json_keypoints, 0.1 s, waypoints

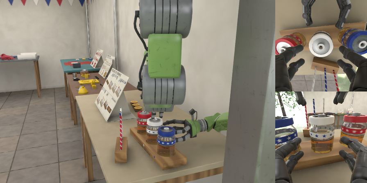R 477 -33 75, 16 98 -10, 99 -16 0, 88, tips 18 -52 147, 18 52 146, -18 52 147, -18 -52 147. L 490 40 180, 3 1 -100, -100 8 -2, 79, tips 19 47 146, 18 -48 147, -18 -48 146, -18 48 146. Base. Camera -456 444 543, 91 -32 -25, -33 -94 -1
{"right": {"points": [458.2, -150.9, 86.7, 424.1, -24.4, 74.9, 530.6, -41.7, 74.8], "thumb": [18.2, -52.1, 146.8], "index": [18.4, 51.7, 146.1], "middle": [-18.4, 51.8, 146.9], "ring": [-18.4, -51.7, 146.6]}, "left": {"points": [487.1, 39.1, 299.8, 440.7, 44.3, 178.7, 539.5, 36.2, 181.1], "thumb": [18.8, 47.4, 146.1], "index": [18.4, -47.8, 146.6], "middle": [-18.4, -47.9, 146.4], "ring": [-18.4, 47.9, 146.5]}, "base": [0.0, 0.0, 0.000]}

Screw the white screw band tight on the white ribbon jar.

{"right": {"points": [458.0, -150.7, 87.1, 424.7, -24.4, 75.2, 529.5, -41.4, 75.2], "thumb": [18.0, -51.7, 146.8], "index": [18.4, 51.5, 146.1], "middle": [-18.4, 52.0, 146.9], "ring": [-18.4, -50.6, 146.4]}, "left": {"points": [486.7, 33.6, 295.5, 439.2, 32.8, 174.7, 538.2, 35.5, 176.4], "thumb": [18.8, 47.6, 146.1], "index": [18.4, -47.6, 146.6], "middle": [-18.4, -48.2, 146.4], "ring": [-18.4, 48.2, 146.5]}}
